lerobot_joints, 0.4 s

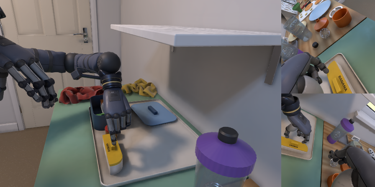R joints 119 18 -82 125 87 -98 106, 373 7 255, 0 0 -100, 100 0 0, 96, tips 15 -12 123, 21 106 124, 4 106 125, -13 107 122, -28 104 102. L joints 72 48 -67 102 92 -66 -21, 527 135 89, 1 0 -100, -35 94 0, 39, tips 15 -10 124, 15 -84 126, 6 -44 74, -10 -40 66, -22 -39 59. Torso joints 538. Camera 634 -342 412, -4 93 -36, 100 6 3
{"right_j1.pos": 119.5, "right_j2.pos": 18.0, "right_j3.pos": -82.2, "right_j4.pos": 124.7, "right_j5.pos": 87.2, "right_j6.pos": -98.5, "right_j7.pos": 105.9, "right_grip.pos": 100, "right_thumb_x.pos": 14.9, "right_thumb_y.pos": -12.0, "right_thumb_z.pos": 123.1, "right_index_x.pos": 21.1, "right_index_y.pos": 105.6, "right_index_z.pos": 124.2, "right_middle_x.pos": 3.9, "right_middle_y.pos": 106.3, "right_middle_z.pos": 125.3, "right_ring_x.pos": -12.6, "right_ring_y.pos": 106.7, "right_ring_z.pos": 121.6, "right_little_x.pos": -28.2, "right_little_y.pos": 104.3, "right_little_z.pos": 102.2, "left_j1.pos": 71.9, "left_j2.pos": 48.4, "left_j3.pos": -67.4, "left_j4.pos": 102.1, "left_j5.pos": 92.2, "left_j6.pos": -66.0, "left_j7.pos": -20.8, "left_grip.pos": 41, "left_thumb_x.pos": 15.0, "left_thumb_y.pos": -9.7, "left_thumb_z.pos": 124.3, "left_index_x.pos": 14.6, "left_index_y.pos": -83.7, "left_index_z.pos": 125.7, "left_middle_x.pos": 6.4, "left_middle_y.pos": -43.6, "left_middle_z.pos": 74.3, "left_ring_x.pos": -9.9, "left_ring_y.pos": -39.9, "left_ring_z.pos": 66.1, "left_little_x.pos": -21.6, "left_little_y.pos": -39.1, "left_little_z.pos": 59.1, "t1.pos": 538.3}

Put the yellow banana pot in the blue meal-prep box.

{"right_j1.pos": 119.5, "right_j2.pos": 18.1, "right_j3.pos": -82.2, "right_j4.pos": 124.7, "right_j5.pos": 87.2, "right_j6.pos": -98.5, "right_j7.pos": 105.9, "right_grip.pos": 100, "right_thumb_x.pos": 14.9, "right_thumb_y.pos": -12.0, "right_thumb_z.pos": 123.1, "right_index_x.pos": 21.1, "right_index_y.pos": 105.6, "right_index_z.pos": 124.2, "right_middle_x.pos": 3.9, "right_middle_y.pos": 106.3, "right_middle_z.pos": 125.3, "right_ring_x.pos": -12.6, "right_ring_y.pos": 106.7, "right_ring_z.pos": 121.6, "right_little_x.pos": -28.2, "right_little_y.pos": 104.3, "right_little_z.pos": 102.2, "left_j1.pos": 71.7, "left_j2.pos": 48.2, "left_j3.pos": -67.6, "left_j4.pos": 102.2, "left_j5.pos": 91.3, "left_j6.pos": -65.6, "left_j7.pos": -19.2, "left_grip.pos": 39, "left_thumb_x.pos": 15.0, "left_thumb_y.pos": -12.2, "left_thumb_z.pos": 124.3, "left_index_x.pos": 14.6, "left_index_y.pos": -81.7, "left_index_z.pos": 125.7, "left_middle_x.pos": 6.2, "left_middle_y.pos": -43.7, "left_middle_z.pos": 73.9, "left_ring_x.pos": -9.9, "left_ring_y.pos": -39.9, "left_ring_z.pos": 65.9, "left_little_x.pos": -21.4, "left_little_y.pos": -39.1, "left_little_z.pos": 59.1, "t1.pos": 538.2}
